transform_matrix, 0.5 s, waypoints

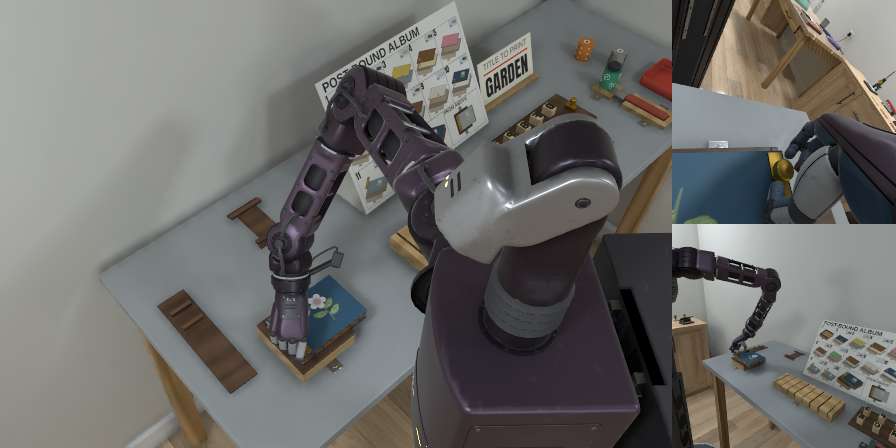R 268 -284 860, 1 0 -100, 2 100 0, 16, tips 14 20 91, 14 60 92, 6 37 62, -8 34 55, -18 32 50. Base. Camera 214 313 1895, -1 -64 -77, -100 2 0
matrix: -1.000 0.022 0.005 0.268 0.022 1.000 0.001 -0.284 -0.005 0.001 -1.000 0.860; gripper: 0.016; thumb: 0.014 0.020 0.091; index: 0.014 0.060 0.092; middle: 0.006 0.037 0.062; ring: -0.008 0.034 0.055; little: -0.018 0.032 0.050
base: 0.000 0.000 0.000

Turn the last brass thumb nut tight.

matrix: -0.493 -0.870 0.005 0.268 -0.870 0.493 0.004 -0.283 -0.006 -0.002 -1.000 0.860; gripper: 0.017; thumb: 0.014 0.019 0.090; index: 0.013 0.060 0.091
